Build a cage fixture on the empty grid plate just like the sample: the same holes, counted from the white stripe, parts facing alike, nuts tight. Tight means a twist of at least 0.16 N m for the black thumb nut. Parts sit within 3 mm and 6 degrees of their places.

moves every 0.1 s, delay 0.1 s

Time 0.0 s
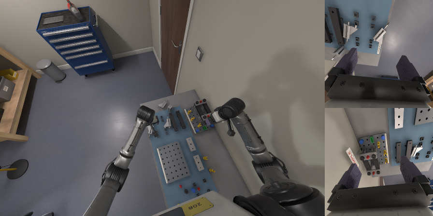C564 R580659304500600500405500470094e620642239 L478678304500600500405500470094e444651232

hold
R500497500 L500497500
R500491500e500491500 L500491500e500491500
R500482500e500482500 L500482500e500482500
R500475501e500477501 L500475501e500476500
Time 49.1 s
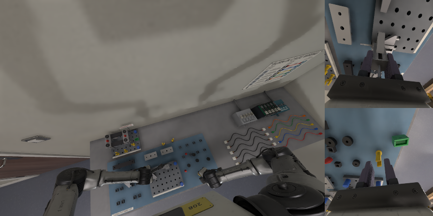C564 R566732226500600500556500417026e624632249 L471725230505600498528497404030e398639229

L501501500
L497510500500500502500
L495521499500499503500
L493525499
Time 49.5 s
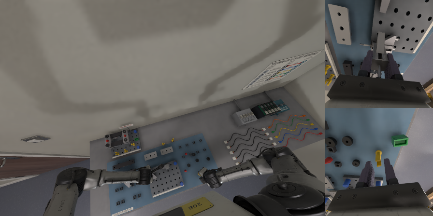C564 R566732226500600500556500417026e624632250 L471725230505600498528496404030e398639230

R501500500 L501500500500500500500
R501499499
L503500500
hold
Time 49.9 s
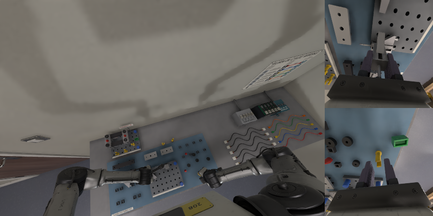C564 R566732226500600500556500417026e624632250 L472725230505600498528496404030e398639230

hold
L497506500
L494512500500499501500
L492519500
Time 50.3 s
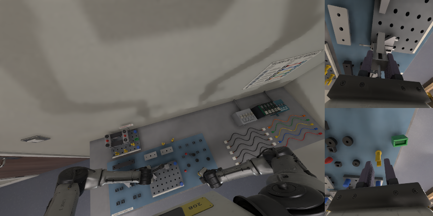C564 R567732226500600500556500417026e624632250 L472725230505600497528496404030e398639230

L490524500501499503500
L490525499
L501500500500500500500
hold
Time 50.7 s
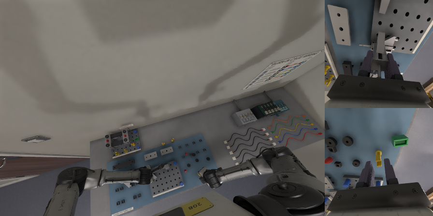C564 R567732226500600500556500417026e624632249 L472726230506600497528496404030e398639230

L503500500
hold
hold
R501492501 L503491499500498500500
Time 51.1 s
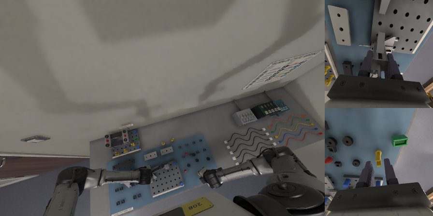C564 R567732226500600500556500417026e624632250 L472725230506600497528496404030e398639231

R502486501 L506483498500494500500
R503496502 L507485499500488500500
R502512503 L505493499499483500500
R500514501 L504498499500481500500
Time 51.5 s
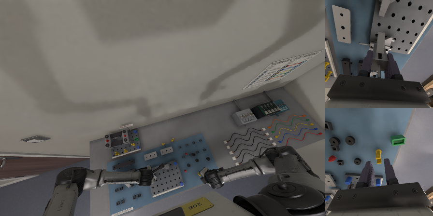C564 R567729227500600500556500417026e626630250 L474721230506600498536496407030e398639230

L506499500500480500500
L508500499500480500500
L508501499500480500500
L507502499500480500500
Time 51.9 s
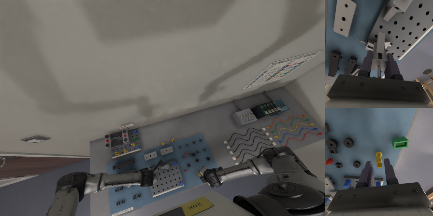C564 R568732227500600500556500417026e624632250 L476720229506600499561495421030e398642224

L507502499501480500500
L508502498500480500500
L509502498500480500500
L508502499500480501500
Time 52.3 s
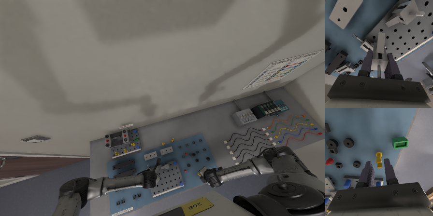C564 R568732227500600500556500417026e624632250 L479721229506600501581495442030e401646218

L508502499500480501500e510509482
L508502498500480500500e510509482
L508502498500480500500
L507502499500480500500
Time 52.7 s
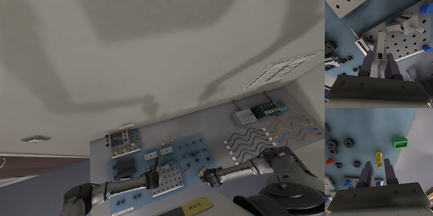C564 R568733227500600500556500417026e624632250 L483722228505600502595496468030e404650212

L508501499500480500500
L508502499500480500500
L508502498500480500500
L508502498500480500500
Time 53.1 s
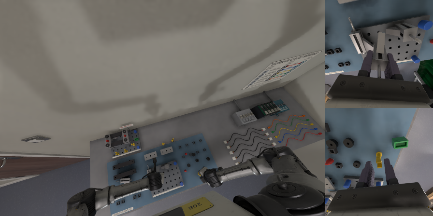C564 R568732227500600500556500417026e624632250 L486723228504600503600496496030e408653206

L508502498500480501500
L508502499500480501500
L508501499500480500500
L508501499500480500500
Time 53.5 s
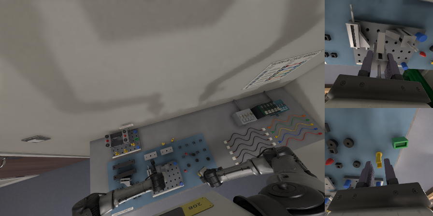C564 R568732227500600500556500417026e624632250 L489724227502600504597497525030e413656200

L508502498500480500500
L508502498500480500500
L508502498500480500500
L507502499500480500500
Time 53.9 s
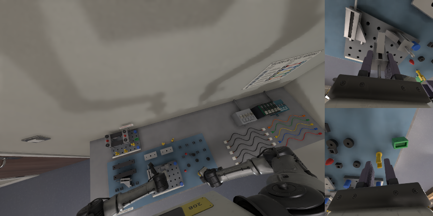C564 R568733227500600500556500417026e624632250 L493725226501600504585497552030e418658195

L508502498500480500500
L508501498500480500500
L508501498499479500500
L508502499500480500500
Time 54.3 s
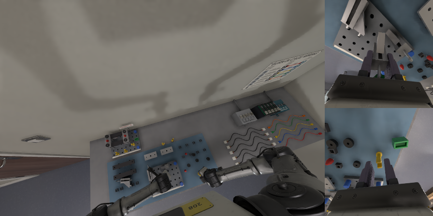C564 R568733227500600500556500417026e624632250 L496725225500600504567497575030e424660189

L508502499500480500500
L508502498500480500500
L508501498500480500500
L508501498500480500500
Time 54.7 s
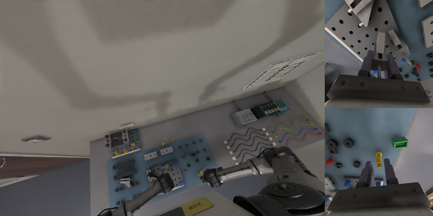C564 R567733227500600500556500417026e624632250 L499726225499600504542497591030e430661184

L508502498500480500500
L508502498500480500500
L508502498500480500500
L508501499500480500500
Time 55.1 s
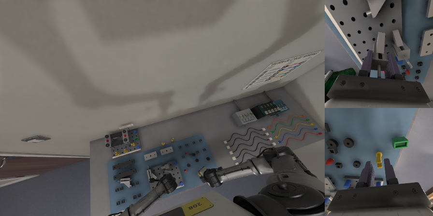C564 R568733227500600500556500417026e624632250 L502727224498600503514497599030e437662179

L508502499499480500500
L507502498499480500500
L506503499500482500500
L505507498500487500500
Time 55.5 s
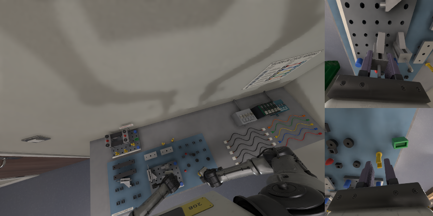C564 R568733227500600500556500417026e624632250 L505728223497600501485498599030e444661174

L504509499500493500500
L502507500500497500500
hold
hold
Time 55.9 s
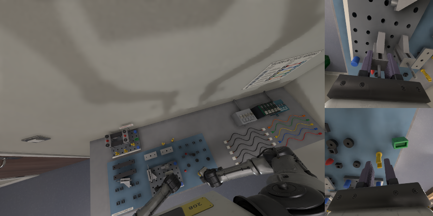C564 R568733227500600500556500417026e624632250 L507731223497600501472498596030e448661173

hold
L500500500
hold
R499501500
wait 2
R499500501
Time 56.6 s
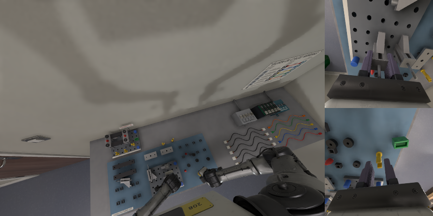C564 R567733227500600500556500417026e624632250 L507731223497600501472498596030e448661173

hold
R500501500
R500508500 L501500500500499500500
R500517500 L502501500501498500500
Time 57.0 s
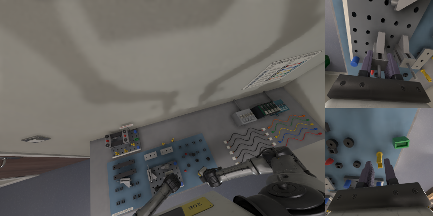C564 R567733227500600500556500417026e624632250 L507731223497600501472498596030e448661173

R499521500 L501502500
R500519499 L500503500
R500511500 L500504500
R501504500 L500505500
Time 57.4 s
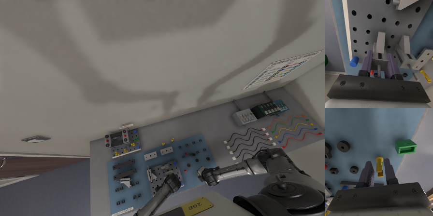C564 R567741227500600500556500417026e621636248 L508732223497600502470497595030e449661173

L500507500
L500510500
L500507500
hold
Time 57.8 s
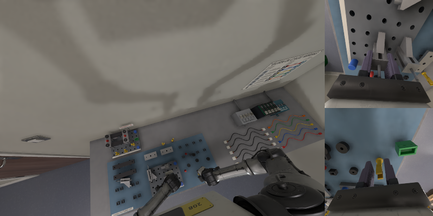C564 R567741227500600500556500417026e620636248 L508736223497600502470498595030e449661174

hold
R500500500501500500473 L500501500500500500510
hold
R500500500500500500500
hold
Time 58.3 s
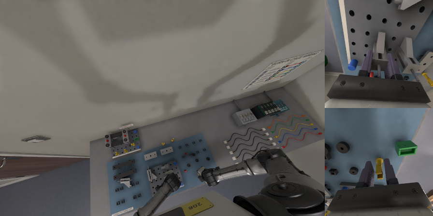C564 R567741227500600500556500417026e620636248 L508736223497600501470498595030e449661174

hold
hold
L500499500
L499486500
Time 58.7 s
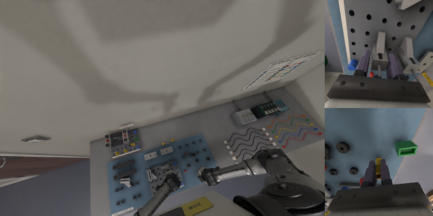C564 R567741227500600500556500417012e620636248 L508736223497600502470498595040e449661174

R500499500 L498472501500501500504
R499487500 L494472502500505498500
R497473500 L490481504501511496500
R484469497500503500500 L487490505501515494500
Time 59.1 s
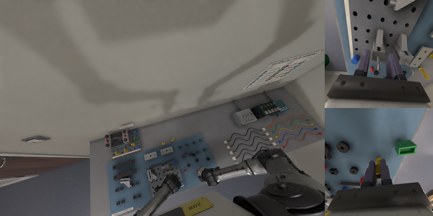C564 R567740227500600500556500417012e621636248 L507728223498600502473498596041e446661172

R467474493500506500500 L487496504501517493500
R453483489500509500500e480520496 L486500504500518493500
R447491489500510500500 L485501505500519493500
R446497489500510500500 L485502505499518492500
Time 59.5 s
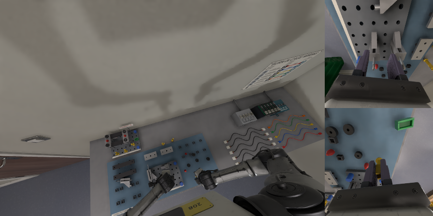C564 R556729225500600500549500413012e619637248 L501725225508600502496498600044e435661175

R446498488500510500500 L485502504499518492500
R447498488500510500500 L485503504499518493500
R449499490500510500500 L485502505498518493500
R459506491500508500500 L484502504497518493500
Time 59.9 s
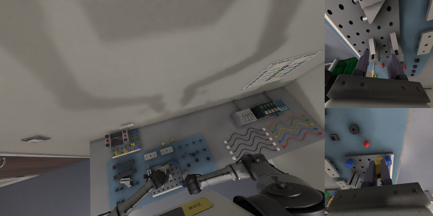C564 R533727220500600500536500407012e605649243 L495726227519598498522498597044e424659181

R471514493500505500500 L485502503497518493500
R485519497500503500500 L485503503497518493500
R494519500 L485503504496518493500
R499513500 L484502504496518494500
